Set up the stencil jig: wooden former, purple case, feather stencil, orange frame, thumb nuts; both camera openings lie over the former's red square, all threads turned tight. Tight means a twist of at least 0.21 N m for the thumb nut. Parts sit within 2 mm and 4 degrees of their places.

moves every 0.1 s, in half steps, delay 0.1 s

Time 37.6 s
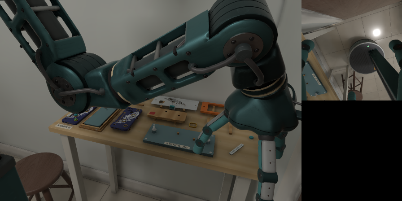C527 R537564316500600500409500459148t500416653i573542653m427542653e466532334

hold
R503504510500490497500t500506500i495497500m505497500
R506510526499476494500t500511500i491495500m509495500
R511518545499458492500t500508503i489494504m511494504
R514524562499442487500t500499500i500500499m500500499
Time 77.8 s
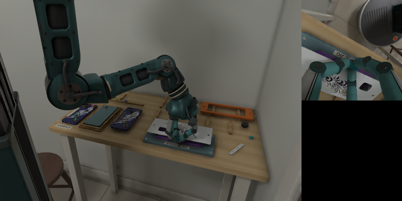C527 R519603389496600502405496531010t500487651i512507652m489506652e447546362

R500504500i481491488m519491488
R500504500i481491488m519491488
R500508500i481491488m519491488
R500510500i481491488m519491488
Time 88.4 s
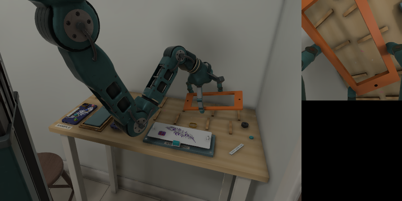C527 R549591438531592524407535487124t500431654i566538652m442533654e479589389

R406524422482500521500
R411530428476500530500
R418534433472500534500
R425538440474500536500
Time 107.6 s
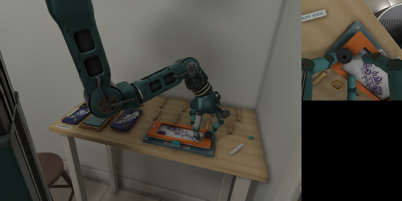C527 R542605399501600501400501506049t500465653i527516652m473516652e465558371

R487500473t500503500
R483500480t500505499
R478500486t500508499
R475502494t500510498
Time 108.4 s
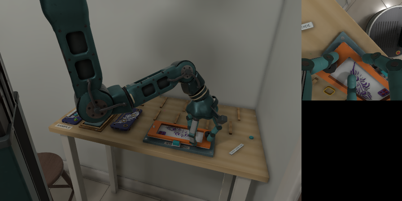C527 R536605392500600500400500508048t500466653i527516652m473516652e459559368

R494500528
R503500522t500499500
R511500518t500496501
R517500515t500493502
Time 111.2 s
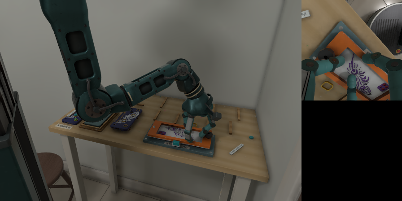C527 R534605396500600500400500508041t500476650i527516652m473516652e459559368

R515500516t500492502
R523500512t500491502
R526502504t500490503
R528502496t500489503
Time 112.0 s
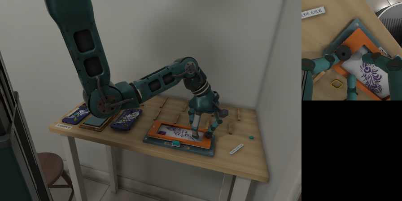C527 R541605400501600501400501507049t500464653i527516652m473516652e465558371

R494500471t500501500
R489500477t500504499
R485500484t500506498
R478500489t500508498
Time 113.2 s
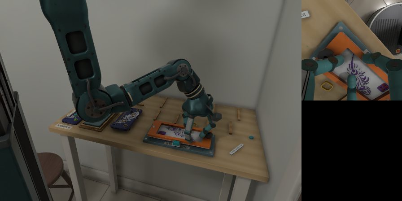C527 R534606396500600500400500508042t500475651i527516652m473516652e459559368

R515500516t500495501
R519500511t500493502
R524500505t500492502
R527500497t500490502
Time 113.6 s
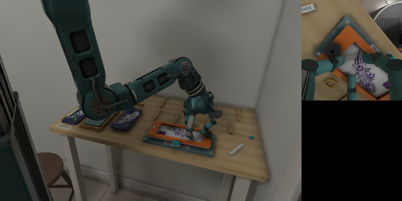C527 R536605400500600500400500507041t500476650i527516652m473516652e462558370

R527502487t500489503
R522502477t500488503
R514502471t500490503
R503502465
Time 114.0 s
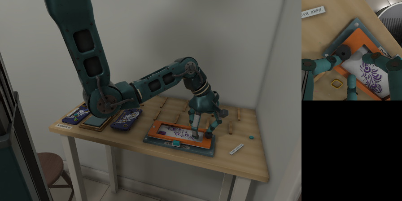C527 R541605400500600501400500506045t500471652i527516652m473516652e465558371

R495502469
R487500473t500503499
R483500480t500505499
R478502486t500508498
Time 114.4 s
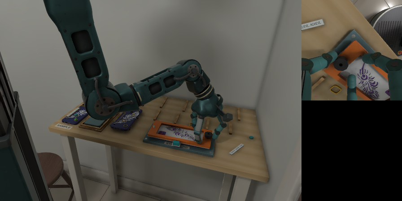C527 R541605394500600501400500507052t500460654i527516652m473516652e464558370

R475502494t500510498
R473500503t500511497
R472500512t500512497
R477500521t500513497
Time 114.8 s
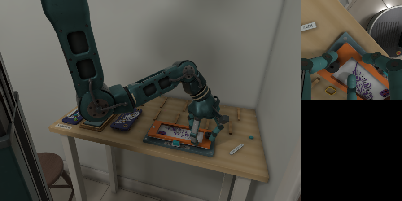C527 R538605392501600500400501508051t500461654i527516652m473516652e460559368

R485500531t500511498
R495500534
R503502527t500501500
R510500517t500496501
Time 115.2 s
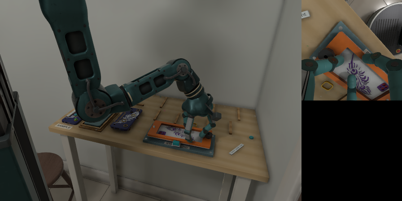C527 R534605396500600500400500508042t500475651i527516652m473516652e459559368

R515500513t500494501
R520500510t500492502
R524500505t500491502
R525500496t500490503
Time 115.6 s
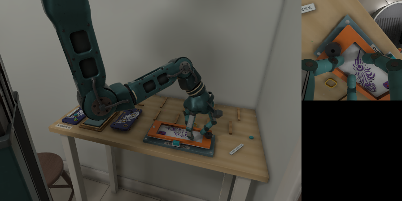C527 R536605400500600500400500507042t500475650i527516652m473516652e462558370

R525502489t500489503
R518502486t500489503
Rt500490502
hold
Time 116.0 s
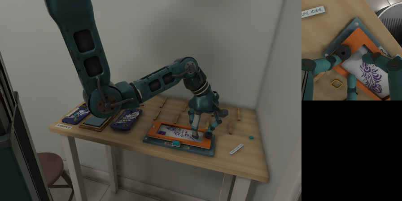C527 R541605400500600501400500506047t500467653i527516652m473516652e465558371

Rt500498500
Rt500501500
Rt500503500
R500502493t500505500
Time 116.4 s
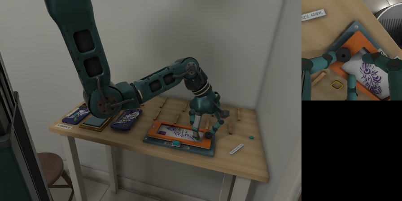C527 R541605399500600501400500507051t500461654i527516652m473516652e465558371

R501500488t500506499
R502500484t500506499
R500502483t500507499
R499502482t500508498
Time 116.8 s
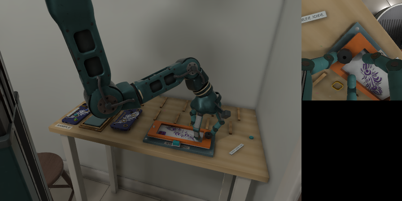C527 R542605399501600501400500507049t500463654i527516652m473516652e465558371

R494502481t500508498
R491502481t500509498
R490502483t500510497
R487502483t500511497
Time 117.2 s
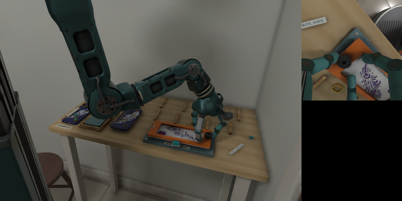C527 R543605396501600501400501507049t500464654i527516652m473516652e465558370

R483502485
R481502489t500512496
R481502491t500513496
R479502495t500514496
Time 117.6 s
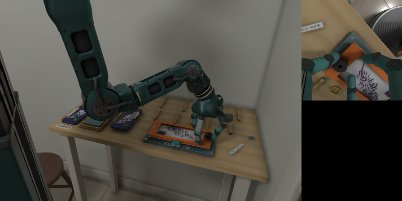C527 R542605393501600500400501507049t500464654i527516652m473516652e463558369

R478500499t500514496
R478500503t500513496
R482500507
R486500509
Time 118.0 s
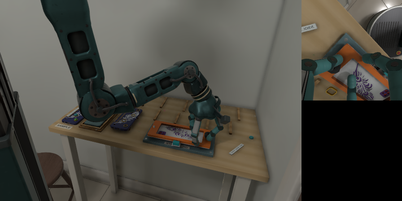C527 R539605391500600500400500508043t500473651i527516652m473516652e461559368

R487500511t500501499
R487502508t500496501
R491500506t500491503
R492500507t500492503
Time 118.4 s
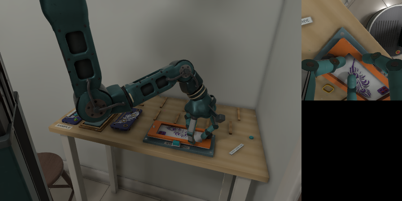C527 R536605393500600500400500507040t500478649i527516652m473516652e459559368

R495500511t500492503
R497500515t500493502
R500502517t500493502
R504502518
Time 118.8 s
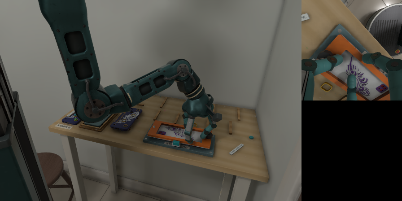C527 R534605394500600500400500508044t500472652i527516652m473516652e458559368

R507502518t500493502
R509502519t500492502
R511502518
R514502515t500491502
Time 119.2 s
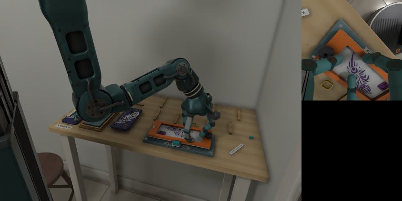C527 R534605397500600500400500508044t500472652i527516652m473516652e459559368

R516502512t500490502
R515502506t500490502
R516502502t500489502
R518500499
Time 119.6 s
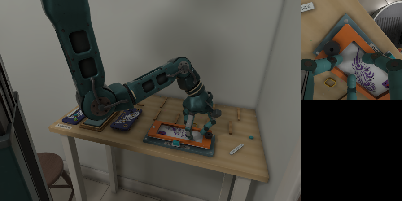C527 R535605400500600500400500507044t500471652i527516652m473516652e461559370

R522500501t500487503
R524500498t500486503
R500502497t500484504
Rt500483504
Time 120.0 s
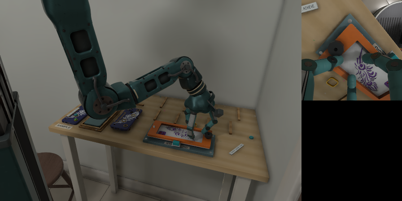C527 R537605401500600500400500507043t500473651i527516652m473516652e463558370

hold
hold
hold
hold
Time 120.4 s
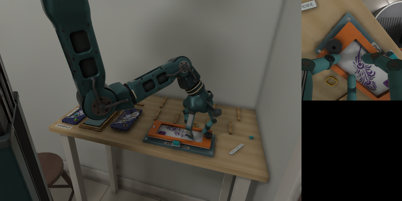C527 R536605401501600501400501506047t500467653i527516652m473516652e461559370

R505498494t500490502
R505490494t500491502
R508482493
R508478493t500494501
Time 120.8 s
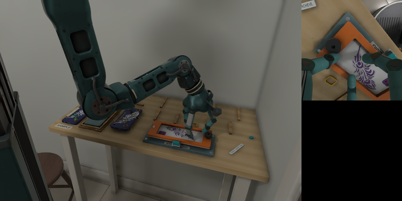C527 R536604401500600500400500506049t500465654i527516652m473516652e461559370

R505484494
Rt500497500
Rt500501500
Rt500502499
R505498494t500505499i498499500m502499500
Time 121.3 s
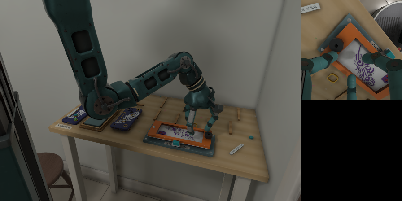C527 R536602401500600501400500506051t500461654i527516652m473516652e462558370

R521498485t500509498i497498500m503498500
R539498477497500500500
R552500473t500502499i499500500m501500500
R550502475t500507498i491495497m509495497
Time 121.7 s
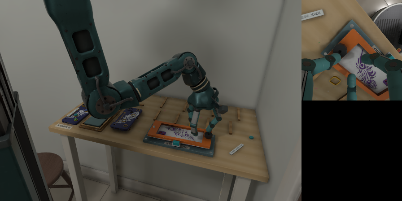C527 R540601398500600500400500507042t500469653i525514652m475514652e465558371

R532508484t500502500i499500500m501500500
R511514495t500505499i494497498m506496498
R500516500t500499501i504502501m496502501
R497516500t500501501i500500501m500500501
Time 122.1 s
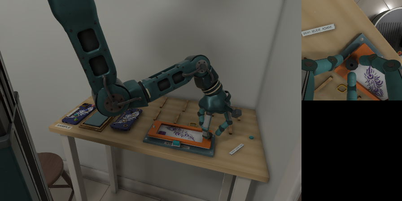C527 R547603395499600499400499507034t500473652i521512651m479512651e470557372

R500510500t500503501i499499502m502499502
R501506498t500504500m503498501
Rt500505500i496498500m504498500
R500500500500502500500t500505500i495497500m501499500
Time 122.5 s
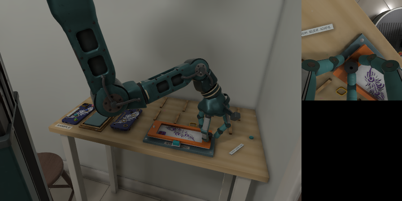C527 R547605395500600499400500506031t500475653i520512653m480512653e469557372

Rt500505500i495497500
R500500500500506500500t500505500i495497500
R500500500500530500500t500505500i499499499
R500500500500556500500t500510495i486492492m515491492
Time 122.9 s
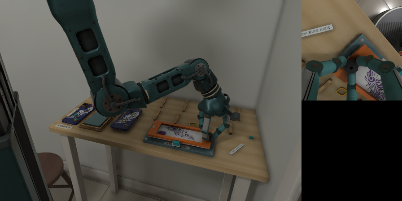C527 R547605395500600499400500508025t500480653i517510653m480512653e469557372

R500500500500570500500t500520488i474485482m529484482
R500500500500574500500t500524485i469482477m533481477
R501498498498574499500t500526484i467481475m535480475
R501498498498574499500t500527483i466481472m535480473
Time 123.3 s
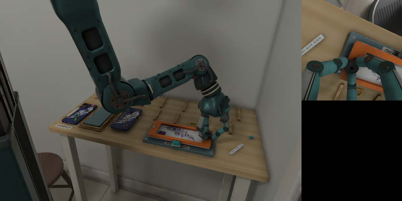C527 R547605395499600500410500544021t500482652i515509652m481511652e473556375

R498498499500576500500t500526484i465480472
R500498500500572500500
R502498501500546500500
R503498502498518499500t500523486i467482474
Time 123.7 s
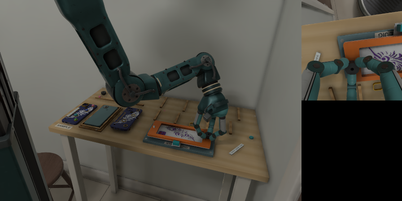C527 R547605394499600500449500586019t500485650i514508651m481511652e480553379

hold
hold
Rt500518490i474486482m529484482
Rt500506497i490495495m511494495
Rt500499500i501500500m500500501
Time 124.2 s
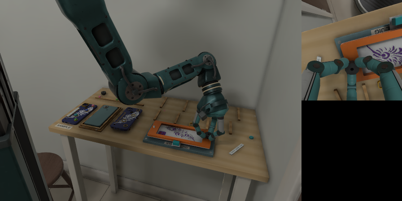C527 R546605394500600499456501590019t500485651i514508652m480511653e481553380

Rt500499500m499500500
Rt500498500i501501500m499500500
R503500502502494501500t500498500i501500499m499501499
R503500502502476501500t500494500i505503499m496502499
R502500501500454500500t500492501i507504500
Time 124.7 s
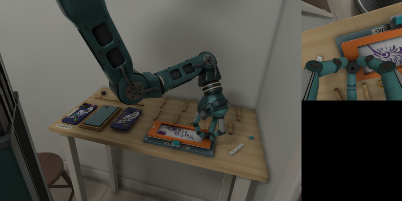C527 R547605394500600499456501590024t500482651i517510653m479512653e481553380

R500500500500444500500i507504500m498501500
R498500499500442500500t500496501i504502500
R498500499501442498500t500498501
R498500499501442498500
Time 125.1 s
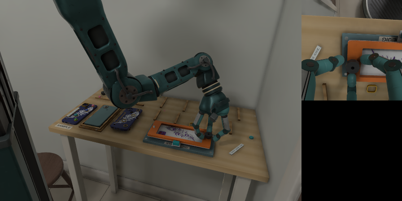C527 R547605395499600499427500568038t500474652i524514652m476514652e476555377

R500500500500442500500
R500500500500440500500i499500501
R500500500500440500500
R500500500502444501500t500503500m502499500
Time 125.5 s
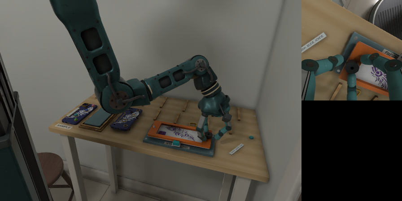C527 R547605395500600499406500533038t500473653i524514652m476514652e471557374

R500500500500464500500t500505500i495497500m504497500
Rt500505500
Rt500505500i495497500m504497500
Rt500505500i495497500m501500500
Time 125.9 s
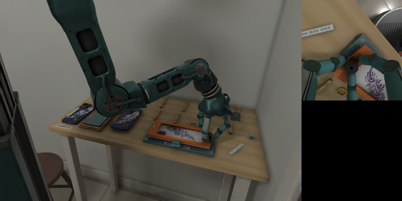C527 R547605395500600499400500507031t500477653i521512653m479512653e469557372

Rt500505500i495497500
R498500499502506501500t500501500i495497500
R498500499502530501500t500500499i495497499
R498502499500556500500t500512494i487492492m515492493
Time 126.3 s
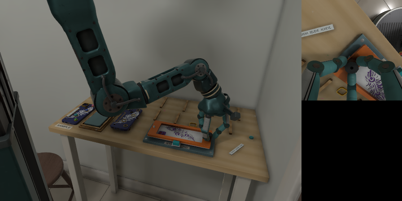C527 R547605395500600500400500508025t500481653i516509653m479512653e469557372

R499500502498572499500t500522489i478487485m525485485
R500500503498574499500t500524488i475486482m529483482
R502498504500574500500t500524486i473484479m531481478
R502498504500576500500t500526485i470483476m534480475
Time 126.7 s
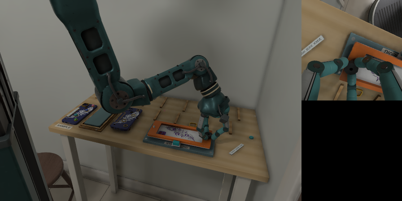C527 R547605394500600499413500550019t500484651i513507651m480511652e473556375

R503498502500576500500t500526483i469482474m536479473
R503498502498572499500t500526484
R505496504498548499500m535479474
hold
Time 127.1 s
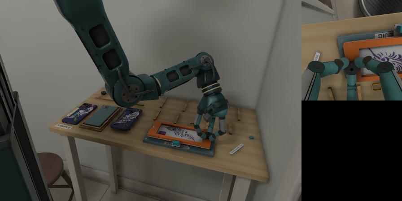C527 R546605394499600500448500586018t500485651i513507651m480511652e479554379

hold
R506496502501504498500
hold
Ri468483475
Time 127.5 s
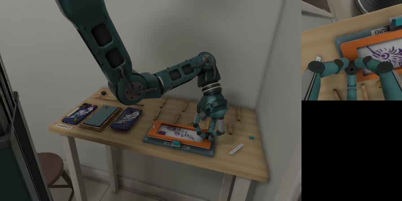C527 R546605394500600499455500589018t500485651i513507651m480512652e481553380

R502500501500500500500i468483475
Ri468483475
Ri468484475
R502500501i468484475
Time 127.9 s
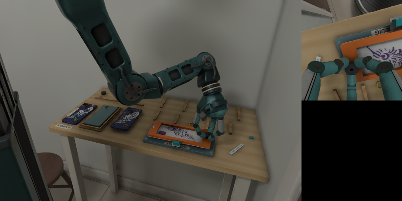C527 R546605394500600499455500589018t500485651i513507651m480512652e480553380

R500500500500500500500i468484475
Rt499525485i468484475
Rt499525485i468484475
Rt499525485i468484475
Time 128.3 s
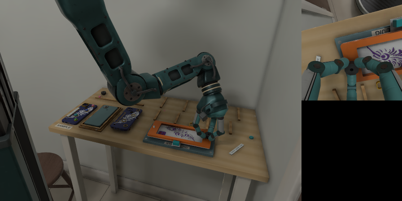C527 R546605394500600500454500589018t500485651i513507651m480512652e480553379

Rt499524486i469485477m534480476
R502500501500504500500t500512494i484492491m518489491
R505498504500508500500t500499500i499500500m501500500
R508498503i501500500m499500500
R506498502t500499500i501500500m499501500
Rt500499500i500500499m499501500
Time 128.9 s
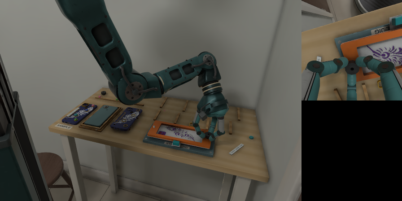C527 R547605394500600500456500590023t500483652i515509652m479512653e481553380

R502500504500502500500t500497500i501500499m498501500
Rt500491500i508504499m494504500
Rt500491501i509505499m495503500
Rt500493501i509505500m498501500
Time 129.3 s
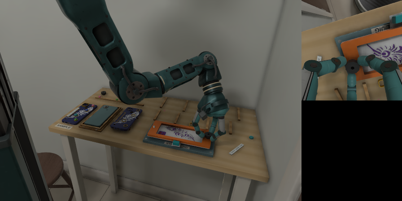C527 R547605395500600500457500590033t500477652i520512652m475515653e481553380

Ri503502501m501499500
Rt500498500m502499500
R497486500501500498500
R494464505502498497500
